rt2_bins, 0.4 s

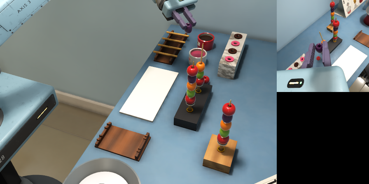R 508 457 247, 74 -59 -34, -62 -78 0, 21. Camera 739 -334 740, -33 66 -68, 91 40 -5

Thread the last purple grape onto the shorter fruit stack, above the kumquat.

0 131 125 136 120 119 134 183
